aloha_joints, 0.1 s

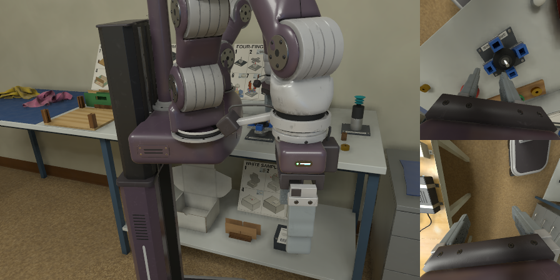R joints 60 18 6 112 0 44 -60, 237 -500 280, 0 0 -100, 0 100 0, 94. L joints 52 38 9 121 0 12 -20, 262 451 122, 0 1 -100, -53 85 0, 44. Torso joints 769. Base. Camera 181 -876 557, -13 91 -39, 99 12 -5
[0.912, 0.655, 0.159, 2.104, -0.008, 0.217, -0.349, 0.47, 1.053, 0.312, 0.106, 1.956, -0.001, 0.768, -1.052, 1.00, 0.769, 0.000, 0.000, 0.000]

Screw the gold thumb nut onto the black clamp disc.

[0.751, 0.691, 0.140, 2.032, 0.019, 0.275, -0.153, 0.50, 1.053, 0.312, 0.106, 1.956, -0.001, 0.769, -1.053, 1.00, 0.769, 0.000, 0.000, 0.001]
